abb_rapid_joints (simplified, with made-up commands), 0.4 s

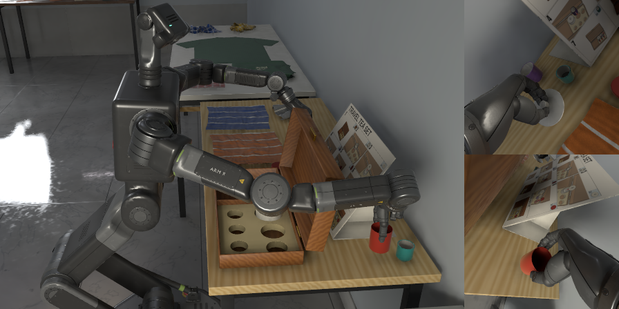R joints 75 26 -34 34 78 -91 -78, 633 -291 97, 0 0 -100, 24 97 0, 49, tips 15 14 124, 24 76 125, 7 78 125, -10 42 56, -22 42 51. L joints 73 68 -73 89 86 -50 -7, 545 382 84, 0 0 -100, -91 42 0, 9, tips 15 -33 124, 23 -58 125, 6 -57 126, -10 -42 56, -22 -42 51. Torso joints 250. Base. Camera 169 -1334 870, 6 89 -45, 100 -7 -1
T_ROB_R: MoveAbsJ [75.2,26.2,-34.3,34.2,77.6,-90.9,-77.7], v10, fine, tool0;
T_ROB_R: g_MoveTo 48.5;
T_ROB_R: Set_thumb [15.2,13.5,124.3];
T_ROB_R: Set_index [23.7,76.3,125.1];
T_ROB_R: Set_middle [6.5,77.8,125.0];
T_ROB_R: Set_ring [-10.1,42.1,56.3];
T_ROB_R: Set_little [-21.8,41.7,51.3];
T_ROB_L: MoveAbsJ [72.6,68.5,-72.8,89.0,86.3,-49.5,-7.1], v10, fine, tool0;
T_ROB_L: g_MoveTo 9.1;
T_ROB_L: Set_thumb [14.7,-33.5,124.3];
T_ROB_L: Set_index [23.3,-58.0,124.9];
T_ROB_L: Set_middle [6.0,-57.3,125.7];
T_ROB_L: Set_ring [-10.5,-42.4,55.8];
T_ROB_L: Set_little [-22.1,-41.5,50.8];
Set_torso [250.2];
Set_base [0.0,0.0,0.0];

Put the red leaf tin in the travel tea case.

T_ROB_R: MoveAbsJ [77.8,28.2,-33.8,30.3,77.6,-93.6,-81.3], v100, fine, tool0;
T_ROB_R: g_MoveTo 33.6;
T_ROB_R: Set_thumb [15.4,30.6,122.1];
T_ROB_R: Set_index [22.8,68.2,123.9];
T_ROB_R: Set_middle [6.5,68.7,122.9];
T_ROB_R: Set_ring [-10.2,42.4,56.0];
T_ROB_R: Set_little [-21.3,41.2,51.6];
T_ROB_L: MoveAbsJ [70.9,78.7,-72.0,105.7,83.1,-49.2,1.9], v200, fine, tool0;
T_ROB_L: g_MoveTo 0.0;
T_ROB_L: Set_thumb [14.7,-50.1,118.5];
T_ROB_L: Set_index [22.2,-51.4,122.4];
T_ROB_L: Set_middle [5.4,-48.6,122.0];
T_ROB_L: Set_ring [-10.5,-42.9,55.8];
T_ROB_L: Set_little [-21.6,-41.5,51.1];
